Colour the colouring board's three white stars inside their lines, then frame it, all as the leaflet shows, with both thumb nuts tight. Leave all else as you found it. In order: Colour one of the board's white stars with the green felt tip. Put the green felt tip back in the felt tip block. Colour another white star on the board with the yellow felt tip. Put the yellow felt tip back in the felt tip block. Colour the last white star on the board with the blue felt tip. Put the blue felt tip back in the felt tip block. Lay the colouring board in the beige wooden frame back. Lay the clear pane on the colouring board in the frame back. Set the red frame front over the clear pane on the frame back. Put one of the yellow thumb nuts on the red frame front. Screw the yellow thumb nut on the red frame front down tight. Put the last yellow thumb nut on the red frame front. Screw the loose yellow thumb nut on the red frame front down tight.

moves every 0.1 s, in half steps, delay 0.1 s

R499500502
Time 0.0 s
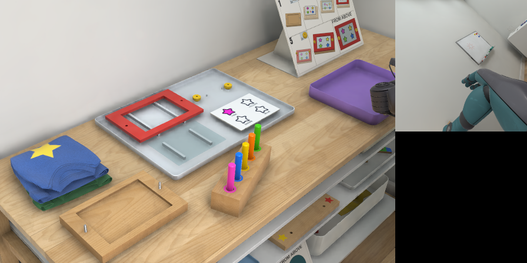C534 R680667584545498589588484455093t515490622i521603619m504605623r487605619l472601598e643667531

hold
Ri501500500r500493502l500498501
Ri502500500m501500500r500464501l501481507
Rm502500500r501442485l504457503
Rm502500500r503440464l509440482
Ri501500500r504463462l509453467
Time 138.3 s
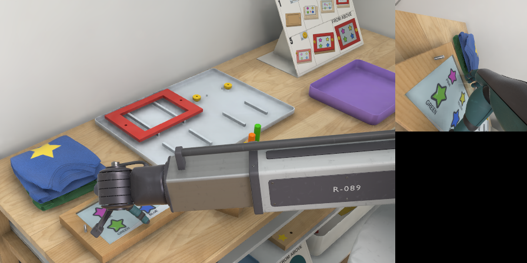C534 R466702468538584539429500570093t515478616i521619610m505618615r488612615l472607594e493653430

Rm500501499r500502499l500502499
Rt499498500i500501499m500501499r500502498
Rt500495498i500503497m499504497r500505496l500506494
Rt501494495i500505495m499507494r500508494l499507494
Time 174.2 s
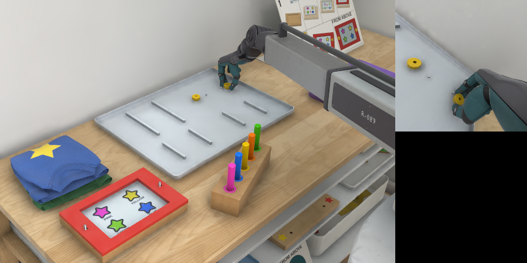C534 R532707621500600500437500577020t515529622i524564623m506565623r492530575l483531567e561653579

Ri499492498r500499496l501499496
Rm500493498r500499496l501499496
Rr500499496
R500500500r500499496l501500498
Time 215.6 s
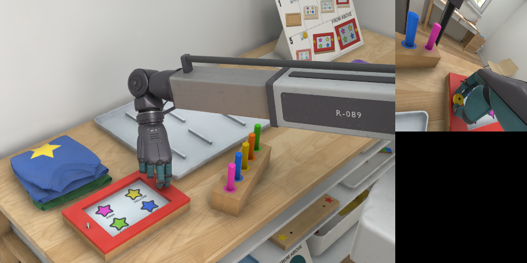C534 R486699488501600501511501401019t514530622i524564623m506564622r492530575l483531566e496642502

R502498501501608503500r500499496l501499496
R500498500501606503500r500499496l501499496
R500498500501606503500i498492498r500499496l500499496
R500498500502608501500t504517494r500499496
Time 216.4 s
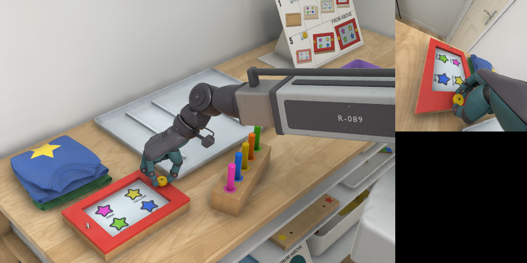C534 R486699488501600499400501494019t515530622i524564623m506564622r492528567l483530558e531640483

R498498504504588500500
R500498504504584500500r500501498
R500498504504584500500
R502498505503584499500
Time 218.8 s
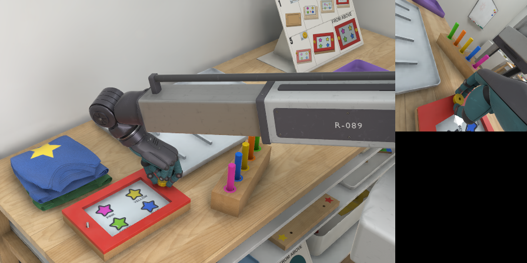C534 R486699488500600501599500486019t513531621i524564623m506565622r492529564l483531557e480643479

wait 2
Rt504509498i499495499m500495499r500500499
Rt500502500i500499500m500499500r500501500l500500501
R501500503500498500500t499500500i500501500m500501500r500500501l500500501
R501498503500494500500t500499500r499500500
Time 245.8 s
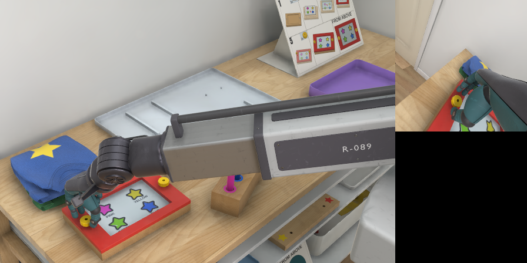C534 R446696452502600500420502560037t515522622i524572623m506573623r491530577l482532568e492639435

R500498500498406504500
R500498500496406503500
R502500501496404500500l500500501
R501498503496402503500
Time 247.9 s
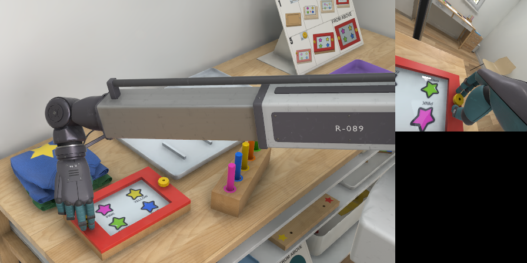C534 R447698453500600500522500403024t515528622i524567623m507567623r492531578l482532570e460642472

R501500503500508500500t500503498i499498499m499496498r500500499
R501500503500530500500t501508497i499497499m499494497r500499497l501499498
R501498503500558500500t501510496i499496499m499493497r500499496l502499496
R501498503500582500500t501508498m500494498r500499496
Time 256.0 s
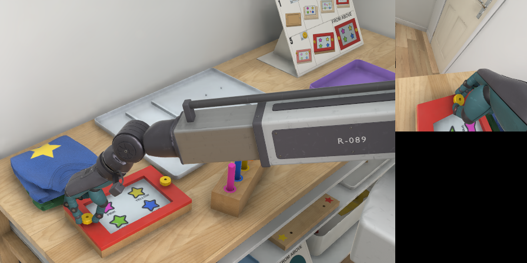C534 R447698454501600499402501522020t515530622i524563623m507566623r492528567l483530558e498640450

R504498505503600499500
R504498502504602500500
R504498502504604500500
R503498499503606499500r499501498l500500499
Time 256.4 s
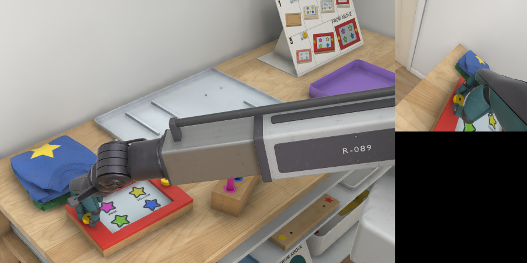C534 R447698454500600499442501582020t515530622i524563623m507566623r492528565l483531557e492641434

R503500499503606499500
R501500498501604498500
R501498498501606498500
R500498500501604498500
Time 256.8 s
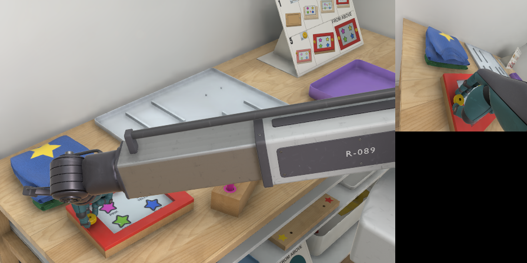C534 R448698454500600500518500598020t515530622i524563623m506566623r492529564l483531556e473642426

R499498502498604499500
R499500502498600499500
R498500499499588497500
R498500499498562499500
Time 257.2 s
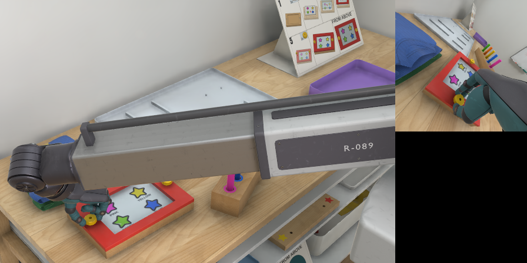C534 R448698454500600501581500559019t514531622i524563623m506567623r492529564l483531556e454642432

R498500499498530499500
hold
hold
Rt502508497i499495499m500494498
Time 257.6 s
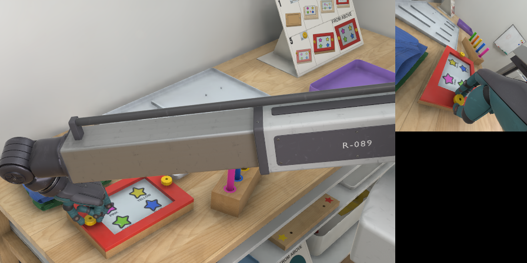C534 R448699454501600501591499541019t514531622i524563623m507567623r492529564l483531556e448643437

R500500500497498501500t501503499i500498499m500498499
Rt500499500i500501500m500501500r500499500
R500500500497492501500r500500499
R499494502497468501500t500499500i499501500m500501500r500501500
R499488502499442502500t500499500r500501500
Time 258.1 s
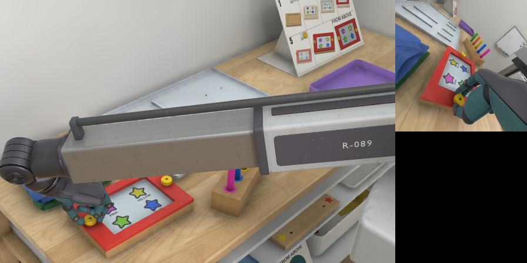C534 R448698454501600500589499546023t514530622i524565623m507569623r492529564l483531556e448643437

R500490500499420502500t500497500i500502500m500502500
R502496501499402502500t500494500i500508500m500505500r500500503l500500502
R502500501499396502500t501493500m500506499l500500505
R502500501500394500500m500503499r500499507l500501510
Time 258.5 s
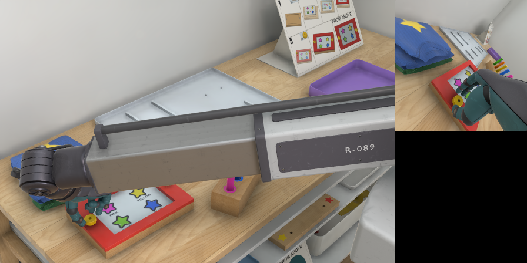C534 R448697454500600500544500590031t514525622i524570623m507572623r492529566l483531557e460641428

R501502503500394500500t501498500m500500499r500499506l500501506
R500500504499394502500m500499500r500500505
R500498504496394503500r500501503l500500505
R500498504497392501500r499503505l500501506
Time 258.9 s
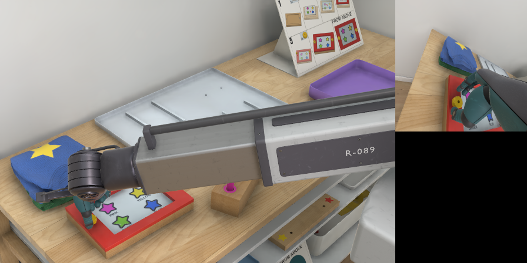C534 R448697454501600500468500595037t515522622i524573623m507574623r492529573l482531564e481640427

R498500504499394502500
R496500503496398503500
R497498501496402503500
R497498501496406503500
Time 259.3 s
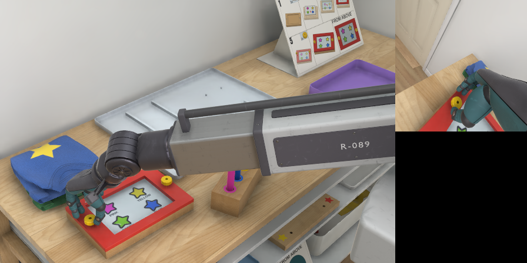C534 R447697454502600500411502545037t515522622i524574623m507574623r491531578l482532570e495639439

R499498502496404503500l500500501
R499496502495404504500
R502498501495402504500
R501498503496396503500
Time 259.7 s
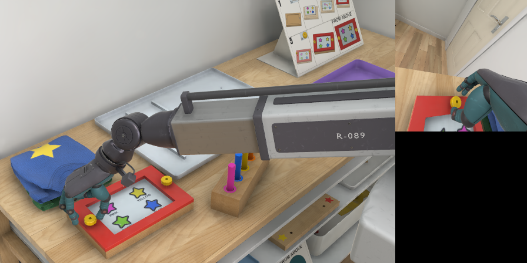C534 R447697453501600501403502476037t515522622i524574623m507574623r491532578l482532570e496639455

R501498503496396503500
R500498504497394501500
R500498504496394500500
R500498504496396500500
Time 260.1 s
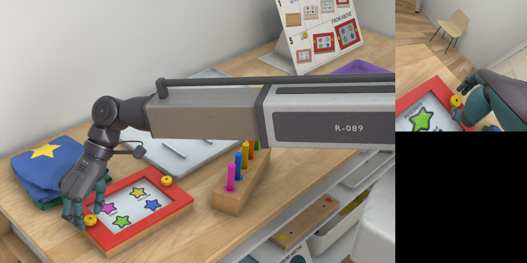C534 R448697453500600502448501415037t515522622i524574623m507574623r491532578l482532570e484640470

R500500504496400498500
R501506503498412499500
R499508502498436499500
R499506502498470499500
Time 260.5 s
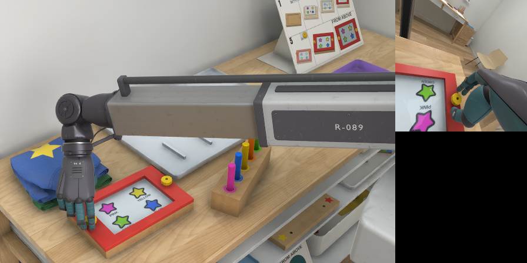C534 R448698454500600501514501401037t515522622i524574623m507574623r491532578l482532570e465641474

hold
hold
hold
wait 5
R506500501t500503500i500493500m500497500
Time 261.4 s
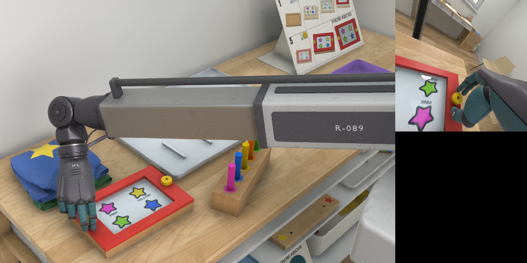C534 R448698454500600500522500402037t515522622i524574623m507574623r491532578l482532570e461642473

R509500500t500507500i500492500m500493500
R508500502t500510500i500492499m500491500
R504500502t500501500m500498500
Rt501504498i499494499m500500499r500499498l501500499
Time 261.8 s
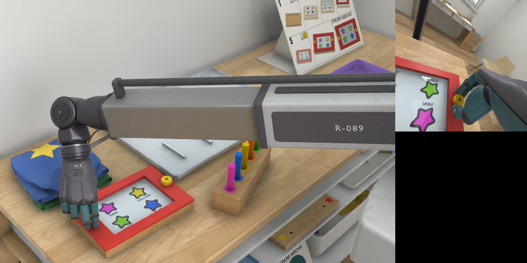C534 R449699454500600500522500402023t515528622i524565623m507566623r491532578l482532570e462642473

R500500500500506500500t501508497i499493499m499498498r500499496l501499497
R499498502500530500500t501509497i499494499l502499496
R499496502500558500500t500505499i500497500m500499500r500499496l502499496
R500498500500582500500t501503500m500501501r500499496l502500496
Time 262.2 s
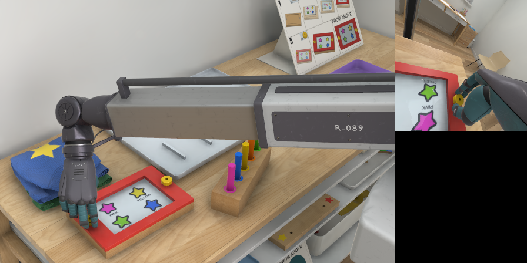C534 R449699454500600500506500400021t515529621i524564623m506566621r491531575l483531567e464642474

R502498501500598500500t501504499i499496499m500499500r500499496l501500497
R501498503502606501500t501504499m500501500r500499496l500500498
R499498502502606501500t501505499m500499500r500499496l500500498
R497498501502606501500t501505498i499495499r500499496l501500498
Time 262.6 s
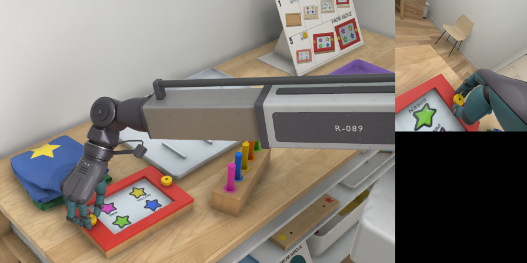C534 R449698454501600500438501422022t515529621i524564623m506567622r492529571l483531562e483642471

R497498501502604501500t501507498m500498499r500499496l501500497
R499498502502602501500t501508497i499495499m500498499r500499496
R498498504504598502500t501510497i499494499m500498499r500500496l500500498
R498498504504594502500l500501498
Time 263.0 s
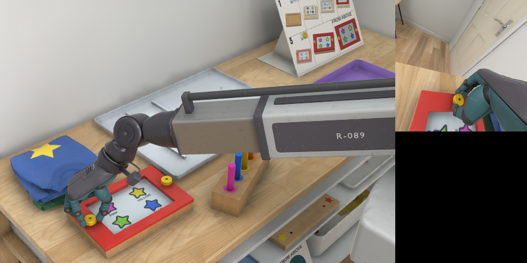C534 R449698454502600499401501488021t515529621i524563623m506565622r492528568l483530559e497641457

R499498506502590501500i499493498m500497499r500500497
R501498507503590499500t502510497i498492498m500496499r500500497
R502498505503596499500
R504498502503602499500
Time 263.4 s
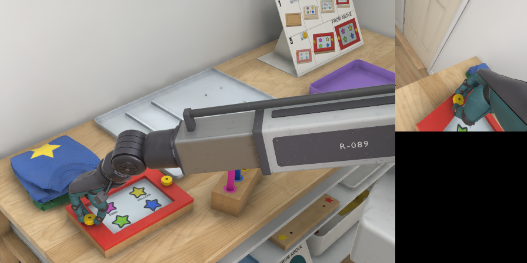C534 R448698454501600499415501553020t515530621i524563623m506565622r492528565l483531557e498640442

R504498500503606499500
R504498500503606499500
R502500501503606499500
R502500501503604499500
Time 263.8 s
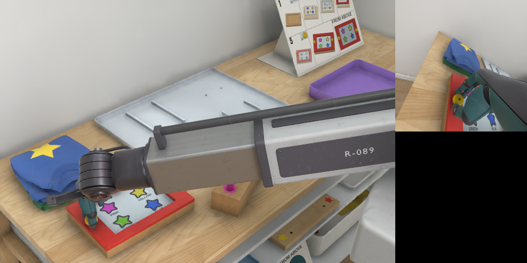C534 R449698454500600499477501597020t515529621i524563623m506565622r492528565l483531557e485641428

R500498500501606498500
R500498500499606497500
R499498502499604497500
R499498502498600499500
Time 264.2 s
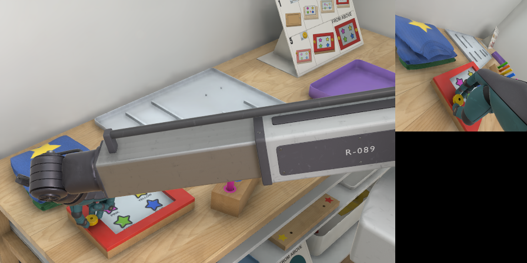C534 R449698454500600500553500585020t515529621i524563623m506565622r492528565l483531557e464642427

R499500502498588499500
R499500502498566499500
R499500502498534499500
R500500500498510499500
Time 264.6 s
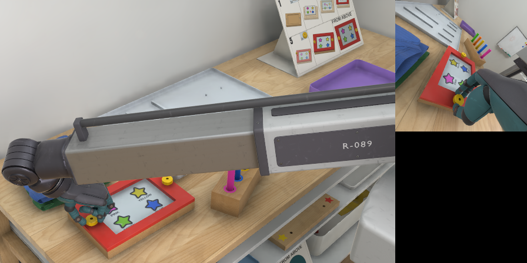C534 R449699454500600501591499542020t514530621i524563623m506565622r492528565l483531557e450643436

hold
hold
Rt501506499i499495499m500497499
R499500502497498501500t500501500i500499500m500499500r500500499
Rt500499500i500501500m500501500r500500501
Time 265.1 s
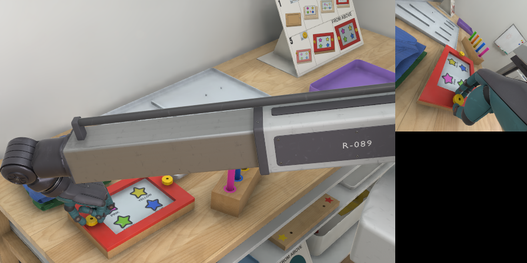C534 R449699454501600501591499541020t515530621i524564623m506565622r492528565l483531557e449643437

R501498503500492500500r499500500
R501494503500470500500t500499500m500501500r500500499
R502488501499442502500t500499500i500501500m500501500r500500499
R502490501499418502500t500496500i500504500m500504500
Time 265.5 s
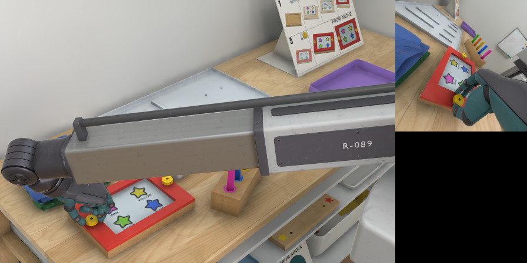C534 R449698454501600500587499550023t514528621i524565623m506567622r492528565l483531557e450642435

R500496500500402500500t500494500i500509499m500506500r500500503l499501504
R501500503500396500500i500507500r500499505l500500508
R502500501499394502500i500504500r499502509l500500510
R501500503499394502500l500500506
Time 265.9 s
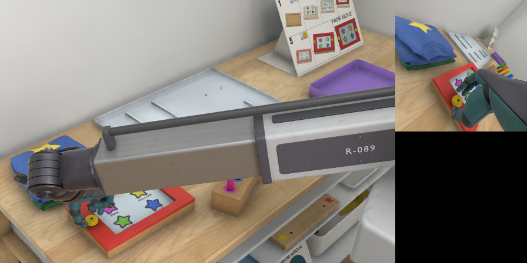C534 R449697454501600500536500593035t514523621i524573623m506573622r492528568l482532560e466641426

R500500504499394502500t501500501r500501504l500501504
R500500504499394502500r500501503
R500498504499394502500m500500501l500501502
R498498504497396501500r500501502l500501502
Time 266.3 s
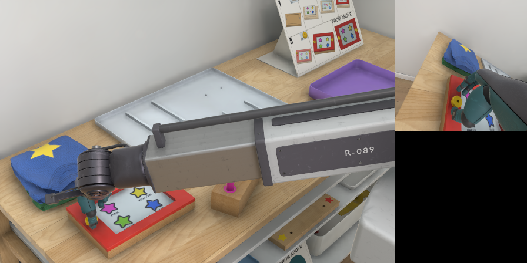C534 R449697454501600500458501591037t515522622i524574623m506573622r492530576l482532567e487640429

R498500504497398501500l500500503
R497498501496400503500r500501501
R498498499496406503500l500500501
R499498502496406503500l500500501
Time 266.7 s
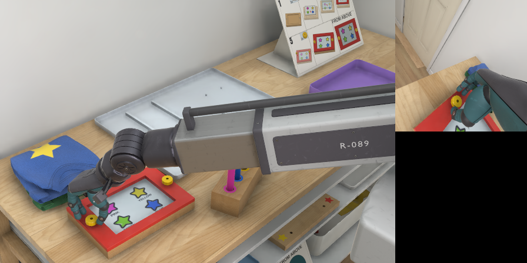C534 R448697454502600500407502537036t515522622i524574623m506573623r492531578l482532570e498639443

R499498502496404503500
R499498502496402503500
R502498501495398502500
R503498504495396502500
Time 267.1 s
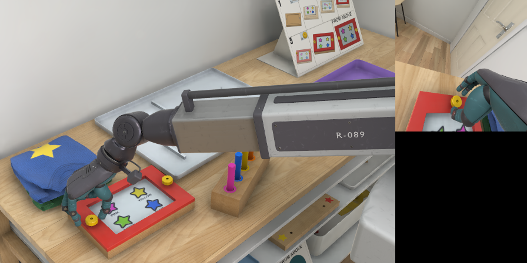C534 R449697453501600502406502467036t515522622i524574623m506573623r491532578l482532570e496640459

R502498505495394502500
R501500503496394500500
R499498502498394499500
R499500502498400499500
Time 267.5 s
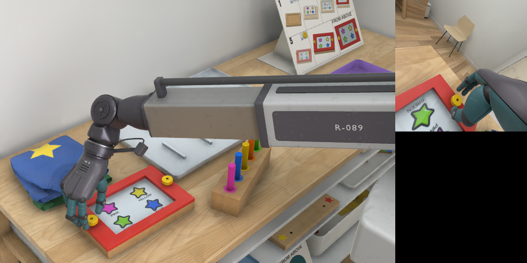C534 R449697453500600501456501410036t515522622i524574623m506573623r491532578l482532570e480641472

R500506504496414498500
R501508503496436498500
R499504502499468497500
hold
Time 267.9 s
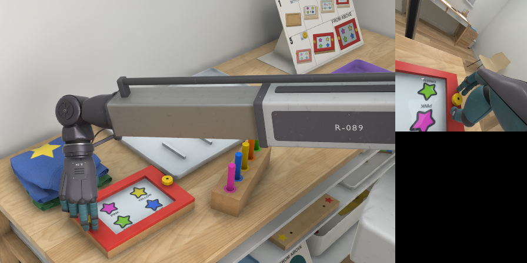C534 R449698454499600500518500402036t515522622i524574623m506573623r491532578l482532570e463642473

hold
R502500501498500499500
Rt500503500i500497500m500496500
R504502502t500507500i500493500m500492500
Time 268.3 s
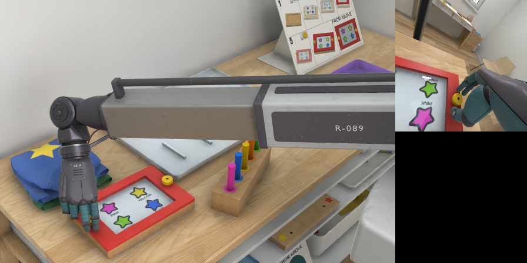C534 R449698453500600500522500402036t515522622i524574623m506573623r491532578l482532570e462642473

R505502503t500510500i500490500
Rt500505500i499494500m500494500
R501498503500502500500t500499500i499494500m500495500
Rt501505498i499498499m500497498r500499499l501500500
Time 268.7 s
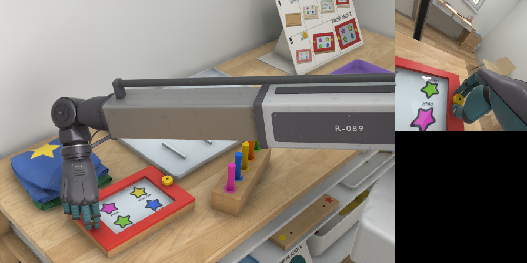C534 R449699454501600500522500402023t515528623i524565623m506566623r491532578l482532570e462643473

R501500503500514500500t501510497i499496499m500496498r500499496l501499497
R501498503500542500500t502514495i499495498m500494497l502499496
R501496503502570501500t501512496r500499496
R500498500502590501500t501512496i499493498m500492497r500499496l502499496
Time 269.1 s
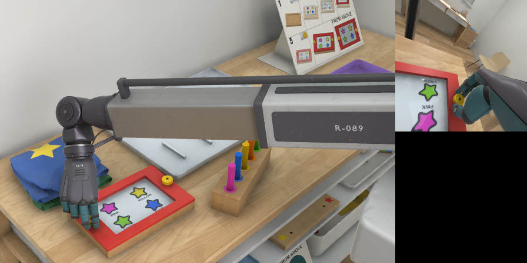C534 R449699454501600500507500400021t515530622i524565623m506565623r492531576l482531568e466643474

R500496500500602500500i499493499r500499496l501499496
R499496502500604500500r500499496l501499496
R499496502502606501500r500499496l501499496
R497496501504606502500m499493498r500499496l501500497
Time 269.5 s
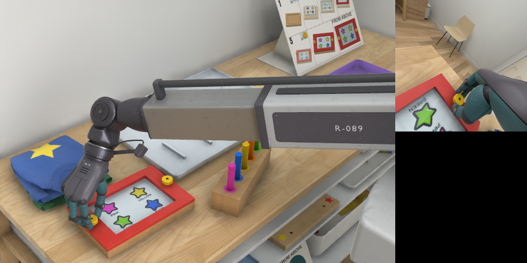C534 R449699454502600500439501421021t515529622i524565623m507565623r492530572l483530563e485642471

R497498501504604502500r500499496
R499496502502600501500r500499496l500501498
R498496504502596501500
R499498506504592502500r500500496l500501499
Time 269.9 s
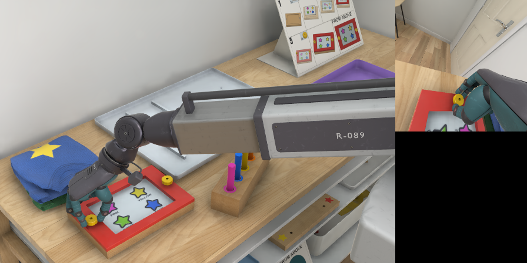C534 R449698454502600499401502486021t515529622i524564623m506565623r492528568l484530559e498641456

R502498505504590502500
R502498505504592500500
R503498504503596499500
R504498502503600499500
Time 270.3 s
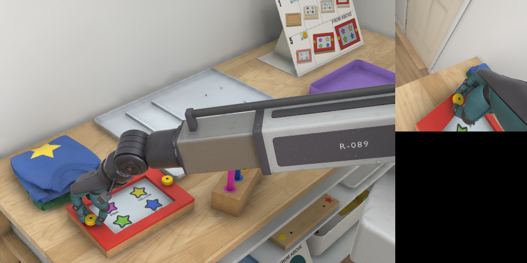C534 R449698454501600499414501551020t515529622i524565623m506564623r492528565l483531557e498641440

R502498501503604499500r500501497l501500500
R502498501503604499500
R502498501503604499500
R502498501503606499500
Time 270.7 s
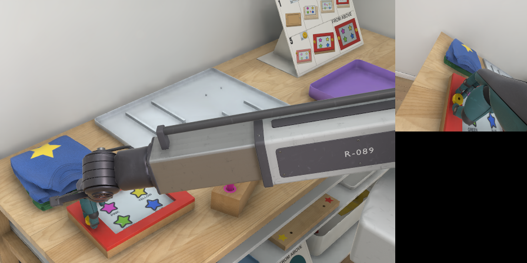C534 R449699454500600499473501596020t515529622i524565623m506564623r492529564l483531557e484641428

R500498500501606498500
R499498502500606500500
R501498503498606499500
R501498503499596497500
